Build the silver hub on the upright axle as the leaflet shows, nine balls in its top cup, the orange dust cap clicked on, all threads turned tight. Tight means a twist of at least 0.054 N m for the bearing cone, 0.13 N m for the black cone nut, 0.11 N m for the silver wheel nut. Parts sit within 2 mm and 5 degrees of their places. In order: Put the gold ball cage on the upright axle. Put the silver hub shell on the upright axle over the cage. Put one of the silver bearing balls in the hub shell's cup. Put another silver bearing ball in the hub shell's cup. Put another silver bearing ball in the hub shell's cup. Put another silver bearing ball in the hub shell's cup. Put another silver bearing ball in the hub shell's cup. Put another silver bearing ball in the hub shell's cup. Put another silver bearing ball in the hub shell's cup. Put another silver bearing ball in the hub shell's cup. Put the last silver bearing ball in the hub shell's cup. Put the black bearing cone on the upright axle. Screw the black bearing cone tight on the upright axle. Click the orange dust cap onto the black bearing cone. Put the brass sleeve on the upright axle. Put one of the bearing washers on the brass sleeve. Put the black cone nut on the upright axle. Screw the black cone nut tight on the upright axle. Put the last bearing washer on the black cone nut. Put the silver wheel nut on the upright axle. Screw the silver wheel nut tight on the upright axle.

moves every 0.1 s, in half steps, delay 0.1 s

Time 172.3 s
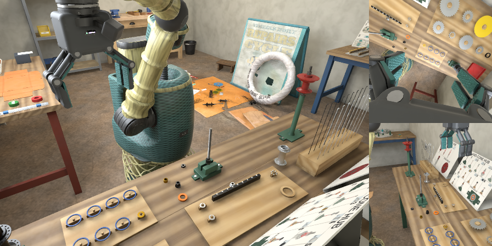C532 R458548352500600500426500432112e490523464

hold
Re489494504
Re471486511
R499498502e459480517
Re461482515
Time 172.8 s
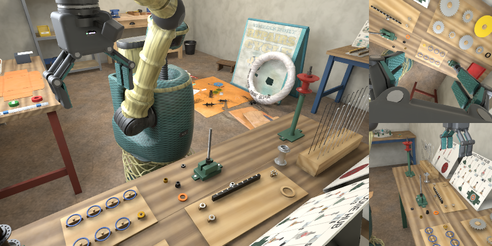C532 R458548352499600501426500433112e487522465

hold
hold
hold
hold
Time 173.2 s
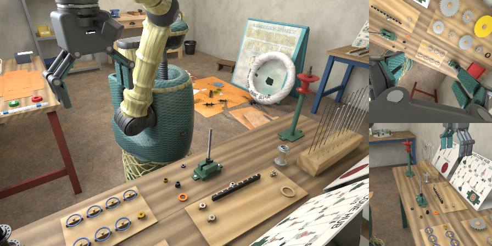C532 R458548352500600501426500432112e482520467

hold
B495500500
B483500500
B468500500
B456500500
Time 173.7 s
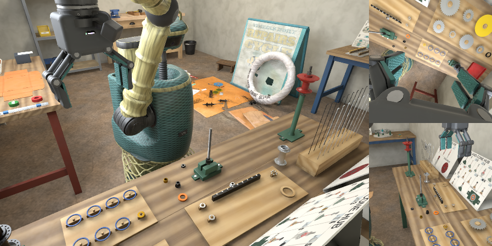C532 R457549353499600501426500432112e480520469

B449500500
B448500501
B451500501
B460500500
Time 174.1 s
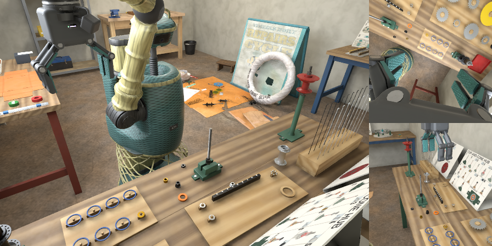C532 R442548370500600501426500432112e467520484

B475500500
hold
hold
hold
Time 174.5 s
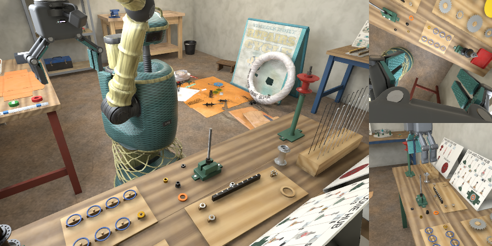C532 R435548378500600500426500432112e459520493

hold
hold
hold
B500500500
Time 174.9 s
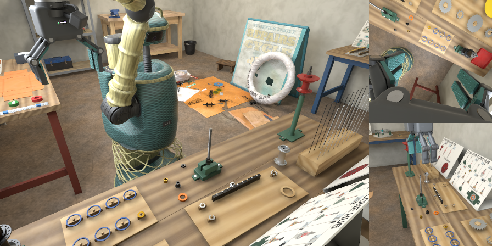C532 R435548378500600500426500432112e459520493

R502502501
R506508499503500500500
R514514495503502500500e491498495
R519522492506502499500e485496496
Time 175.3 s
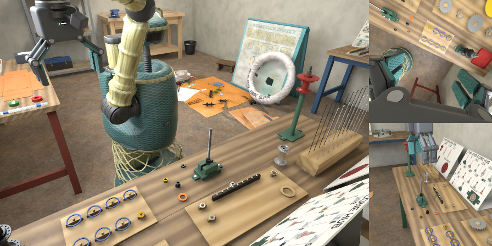C532 R435549378500600501426501432112e459520492

R524528496507502498500e485494493
R532536492508502499500e485496491
R539540492508504499500e480496490
R544542496510504497500e477494490
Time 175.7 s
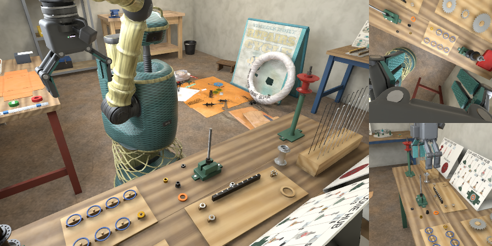C532 R440554377500600505425504434112e456519491

R551546499511504499500e474494488
R557550501511502499500e470494487
R563552506513502500500e468494485
R569550513513502500500e467492484
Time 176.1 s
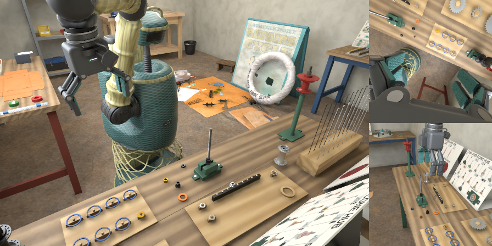C532 R450564376501599513423509436112e451518488

R575548518513502500500e465492486
R578546523510502500500e462494483
R579544529509500502500e459496481
R578544530509498505500e458498475
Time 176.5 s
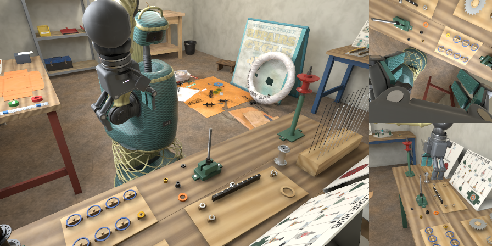C532 R467576379500597523422515439112e444517485

R576546529508496506500e457498467
R572548525505494506500e456502458
R566546519502490507500e457506451
R563544514498488506500e457510444
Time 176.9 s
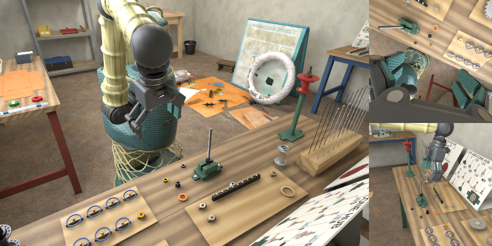C532 R483587385494596528423514437112e436516478

R563540511494486505500e455514440
R558532510492486504500e455516440
R557524511490488500500e454518442
R557516511488488496500e455518444
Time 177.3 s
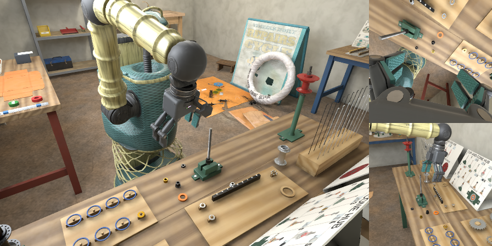C532 R495595388487596525429508430112e428519466

R554506512488490493500e455520447
R551498512486490492500e458520450
R547492514486492489500e459522455
R546484513487492487500e460522456
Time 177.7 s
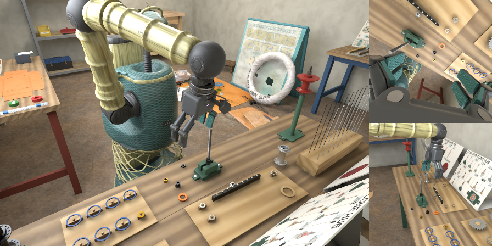C532 R508597390487598514436502423112e420523455

R540480511487494487500e464520459
R535478510488496486500e464520465
R530476511488496486500e468520470
R525474510490496487500e472518473
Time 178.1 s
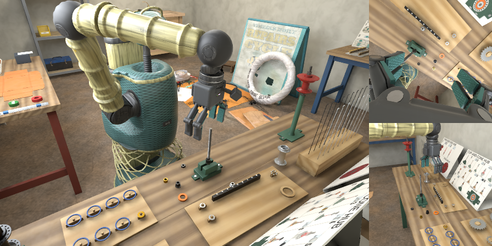C532 R517594392496600503440500420112e412528447

R524476508491498488500e477514477
R519478508493500489500e480512480
R514482505495500491500e484510485
R508486503498498493500e486508489
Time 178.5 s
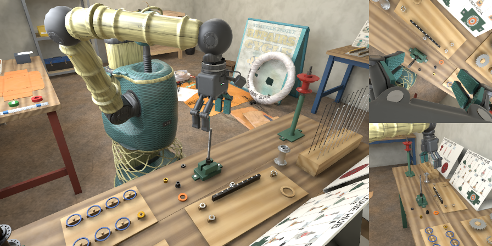C532 R522588394504600496441499419112e407531442

R506490502498498496500e491506493
hold
hold
hold
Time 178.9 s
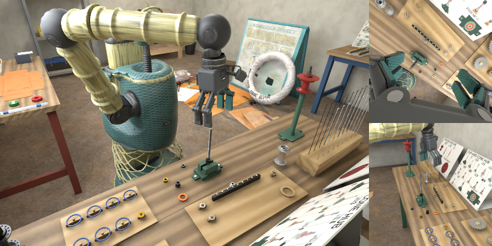C532 R523586395507600494442500419112e406532440

R503502502501498498460
R519514505499490494460
R538532507499480489460
R560552511499470484460
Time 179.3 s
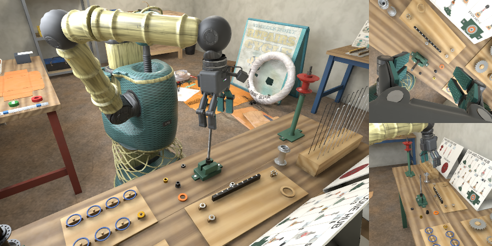C532 R526588395511599494446501416088e406533439

R573564514500462480464
R582570516498458476500e517546439
R583568517498456476500e519552436
R582568515498456476500e525556436
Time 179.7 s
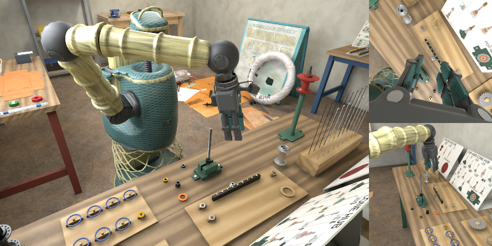C532 R542602398526597499472507404042e409540430

R583568517500456474500
R583570517500456474500
R581570517498456476500
R581570517498456476500
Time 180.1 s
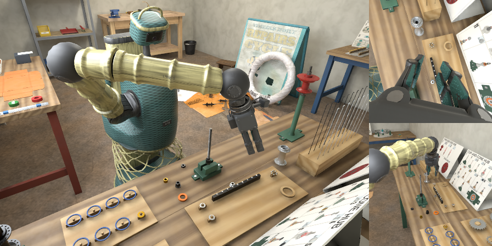C532 R560617402540591509505508400042e416551417

R582570515500456474500
R580568514500458474500e551592438
R575564515500460477500
R557548511499470482500
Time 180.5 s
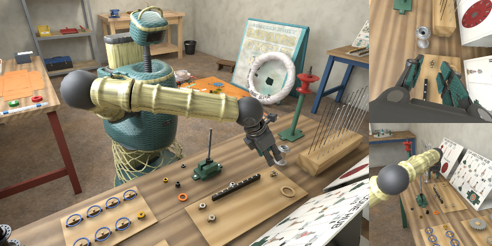C532 R577632405550584523537504407042e427568404

R538532509500480487500
R518514506
R506504502500496497500
hold
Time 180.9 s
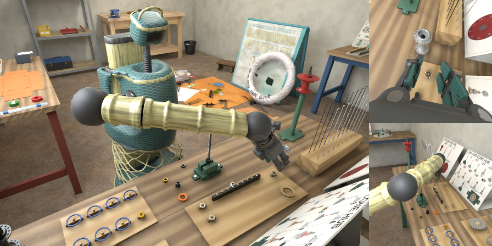C532 R583638407552580530549501413042e434578399

R500500500
hold
hold
hold
R501514498
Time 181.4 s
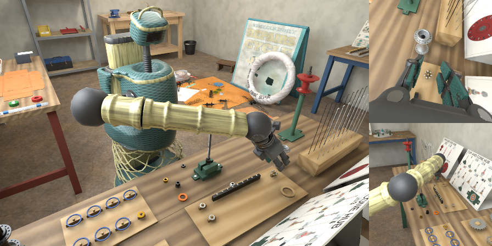C532 R584638407552580530549500413042e434579399

R504530498
R505544496
R504544498
R501532498
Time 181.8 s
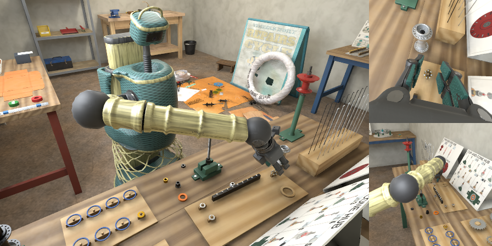C532 R584643406552580530549500413042e435581398

R501518498
R500508500
hold
hold
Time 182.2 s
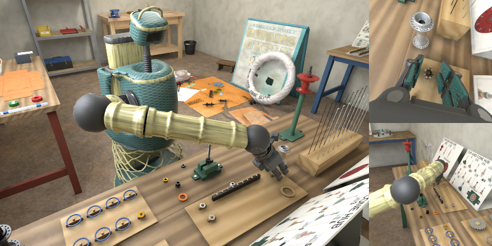C532 R584648406552580530549500413042e435583397

R500500500500500500477
hold
hold
hold
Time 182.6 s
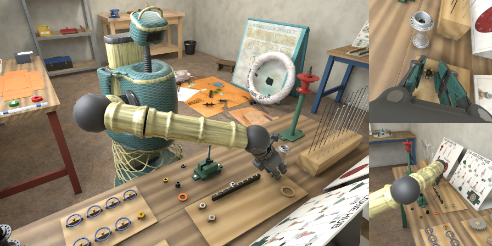C532 R584649406552580530549500413024e435583397

hold
hold
R502498501500500500494
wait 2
R499500502
hold
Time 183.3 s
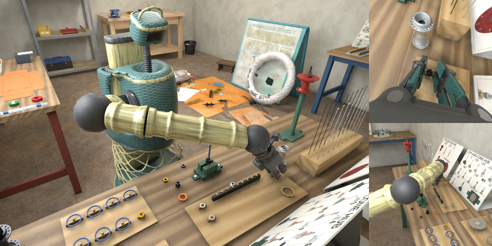C532 R585648406552580530549500413024e435583397

R500496500
R500476500e496496502
R493452502e488486506
R467432507e464474507
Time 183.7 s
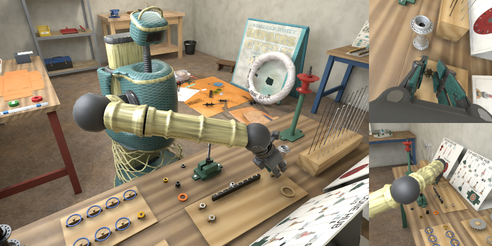C532 R584645406552580530549500413024e435582397

R440424509e435468508
R421426510e420470509
R417434512e415476508
R413436514e414480509
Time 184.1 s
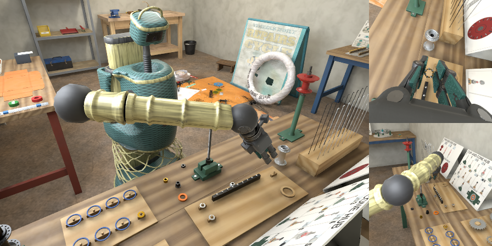C532 R571630407553579529549500413024e423576399

R413436514e416484510
R413436514e416488513
R413436514e418490514
R412434512e418494514
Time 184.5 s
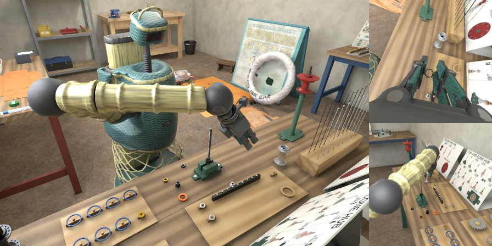C532 R553616410553579530549500413024e404572401

R412436512e419498516
R411446514e421504517
R413458514e425510515
R431474510e440512509
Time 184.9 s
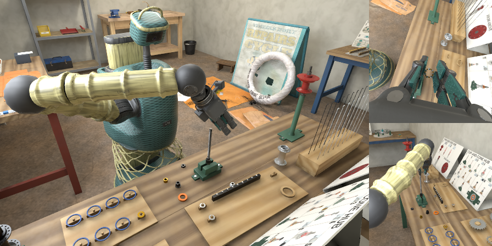C532 R534603413553579530549500413024e386572405

R454490507e461512505
R479500504500500503500
hold
hold
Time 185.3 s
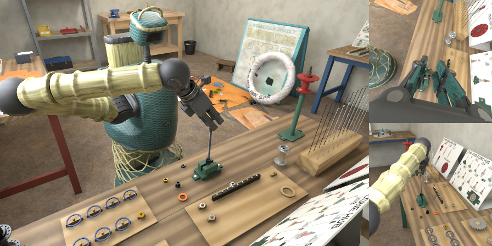C532 R525601414552580530549500413024e376574406

hold
hold
R499498502
hold
hold
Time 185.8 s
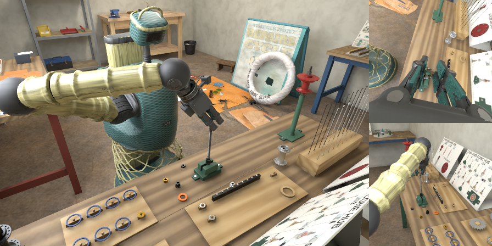C532 R525601414552580530549501413024e376574406

hold
R496502495
R491506488
R492508491
R497510498
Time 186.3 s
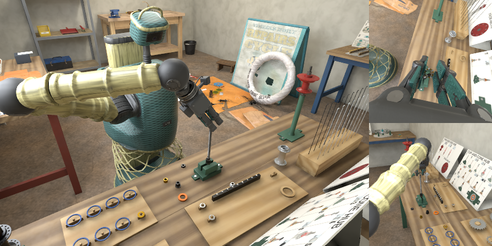C532 R524602413552580530549500413024e375575406

R502510501
R502508501
R502504501
hold
